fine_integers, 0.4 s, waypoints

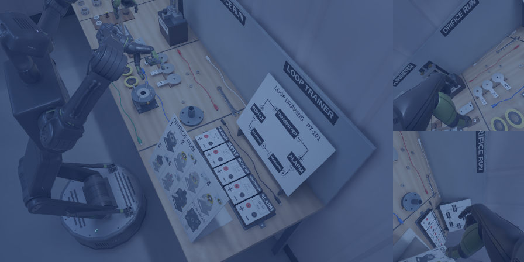R 444 -48 362, 9 -68 -72, 100 8 5, 52, tips 15 1 124, 16 91 125, 6 44 75, -10 40 66, -21 39 60. L 471 345 375, 0 4 -100, -100 0 0, 52, tips 15 -1 124, 16 -91 125, 7 -44 75, -10 -40 67, -21 -39 59. Base. Camera 196 -965 1294, 25 51 -82, 90 -44 -1
44386,-4813,36209,16969,18075,-6256,5181,1530,58,12421,1557,9128,12471,583,4352,7475,-992,3996,6625,-2107,3898,5992,47136,34496,37548,-21999,22000,478,5189,1536,-55,12421,1556,-9128,12471,653,-4361,7459,-962,-4049,6661,-2087,-3867,5932,0,0,0

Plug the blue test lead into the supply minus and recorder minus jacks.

45506,-7102,30792,16968,18077,-6260,2601,1645,1811,10688,1662,7116,10788,582,4351,7465,-995,4025,6620,-2142,3915,6016,47419,33306,33955,-21460,21443,1619,2609,1650,-1809,10688,1661,-7116,10788,667,-4342,7463,-968,-4070,6654,-2065,-3864,5924,-1,7,2
